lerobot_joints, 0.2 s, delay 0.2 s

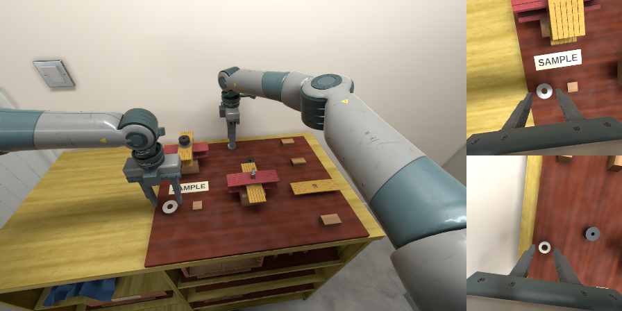R joints 94 8 -107 47 -76 81 -53, 788 -88 52, 0 0 -100, -100 0 0, 48. L joints 96 37 -100 122 -89 82 -95, 498 144 68, 0 0 -100, 0 -100 0, 62. Torso joints 697. Base. Camera 140 -10 558, 73 -10 -67, -13 -99 0
{"right_j1.pos": 93.9, "right_j2.pos": 7.6, "right_j3.pos": -107.2, "right_j4.pos": 46.7, "right_j5.pos": -75.8, "right_j6.pos": 80.5, "right_j7.pos": -52.6, "right_grip.pos": 38, "left_j1.pos": 96.2, "left_j2.pos": 37.0, "left_j3.pos": -100.1, "left_j4.pos": 122.3, "left_j5.pos": -89.5, "left_j6.pos": 82.1, "left_j7.pos": -95.1, "left_grip.pos": 48, "t1.pos": 696.7, "forward.pos": 0.0, "left.pos": 0.0, "turn_left.pos": 0.0}

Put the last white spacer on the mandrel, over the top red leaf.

{"right_j1.pos": 92.0, "right_j2.pos": 7.4, "right_j3.pos": -107.6, "right_j4.pos": 46.1, "right_j5.pos": -76.6, "right_j6.pos": 78.9, "right_j7.pos": -52.8, "right_grip.pos": 38, "left_j1.pos": 96.2, "left_j2.pos": 37.0, "left_j3.pos": -100.1, "left_j4.pos": 122.3, "left_j5.pos": -89.5, "left_j6.pos": 82.1, "left_j7.pos": -95.1, "left_grip.pos": 48, "t1.pos": 696.7, "forward.pos": 0.2, "left.pos": 0.1, "turn_left.pos": 0.0}
